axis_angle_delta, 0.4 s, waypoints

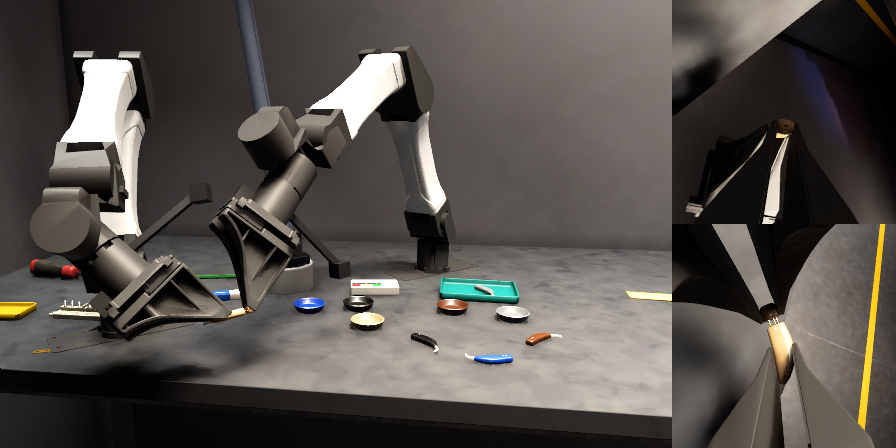R 286 -232 86, 53 55 -64, 84 -25 48, 13. L 289 -192 91, 30 -70 -65, 91 0 41, 11. Camera 907 -462 321, -83 52 -20, 53 85 0

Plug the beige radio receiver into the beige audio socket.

right position: -0.1 0.1 -0.2; rotation: 0.20 0.97 0.14 3.9; gripper: 1.0
left position: -0.2 0.0 -0.2; rotation: 0.16 -0.98 -0.15 3.1; gripper: 0.8
